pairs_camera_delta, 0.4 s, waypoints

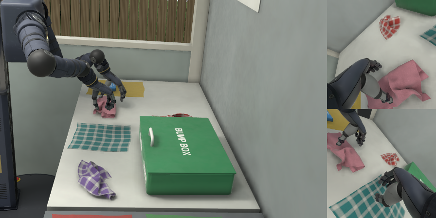R -276 -10 1812, -8 92 39, 87 -13 48, 29, tips 15 25 124, 21 69 126, 4 69 125, -13 69 121, -27 71 109. L -264 -60 2050, -21 90 37, -97 -15 -21, 90, tips 15 6 125, 21 -99 126, 4 -99 126, -13 -99 122, -27 -96 106. Base. Camera 832, 8 -92 -39

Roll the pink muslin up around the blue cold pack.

R: position x=+0 y=+0 z=+0 grip=-1 thumb thumb_x=+0 thumb_y=+0 thumb_z=+0 index index_x=+0 index_y=+0 index_z=-1 middle middle_x=+0 middle_y=+0 middle_z=+0 ring ring_x=+0 ring_y=+0 ring_z=+0 little little_x=+0 little_y=+0 little_z=+0 | L: position x=+0 y=+20 z=+9 rotation rx=+0.0 ry=+0.0 rz=-0.1 grip=-1 thumb thumb_x=+0 thumb_y=+0 thumb_z=+0 index index_x=+0 index_y=+1 index_z=+0 middle middle_x=+0 middle_y=+0 middle_z=+0 ring ring_x=+0 ring_y=+0 ring_z=+0 little little_x=-1 little_y=-3 little_z=-2 | base forward=+0 left=+0 turn_left=+0.0
